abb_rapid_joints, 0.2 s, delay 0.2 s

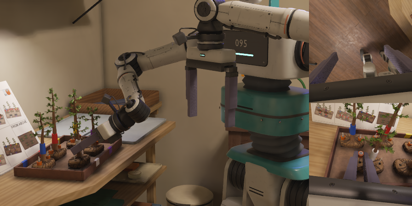R joints 67 49 -98 111 18 -103 122, 509 -382 78, 50 -67 -54, -80 -60 0, 14. L joints 106 42 -86 109 -74 99 -111, 408 166 271, 0 0 -100, 0 -100 0, 128. Torso joints 402. Base. Camera 1206 1099 559, -55 -81 -20, -82 57 -2
T_ROB_R: MoveAbsJ [67.1,48.8,-98.4,110.6,17.6,-103.4,121.9], vmax, fine, tool0;
T_ROB_R: g_MoveTo 14.0;
T_ROB_L: MoveAbsJ [106.0,42.1,-86.4,109.3,-73.9,99.4,-111.0], vmax, fine, tool0;
T_ROB_L: g_MoveTo 128.0;
Set_torso [402.3];
Set_base [0.0,0.0,0.0];

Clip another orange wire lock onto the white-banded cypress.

T_ROB_R: MoveAbsJ [66.0,48.3,-98.7,109.4,16.7,-102.7,122.6], vmax, fine, tool0;
T_ROB_R: g_MoveTo 0.0;
Set_base [0.0,-0.2,0.0];
